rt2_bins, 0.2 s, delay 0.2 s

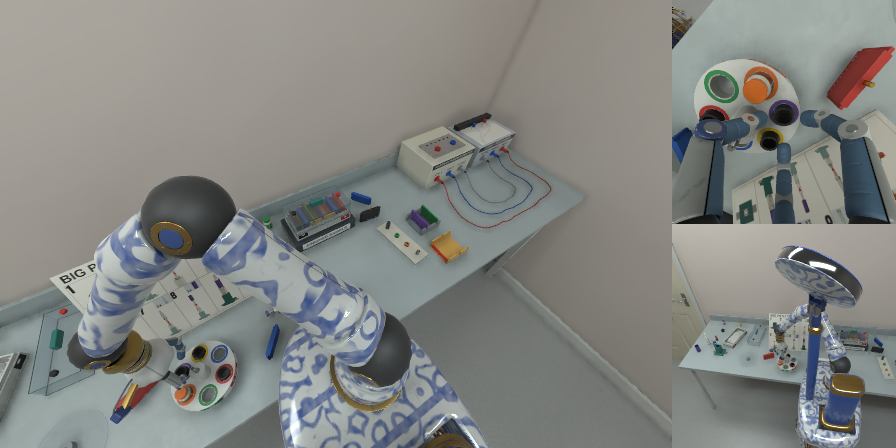R 301 389 892, 1 0 -100, 92 40 1, 44, tips 0 -30 146, 26 15 146, -26 15 147. Base. Camera 5 112 1597, 53 -32 -78, -52 -86 0

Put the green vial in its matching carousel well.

0 133 122 166 129 128 123 174 128 128 128 128 128 128 128 128 128 128 128 128
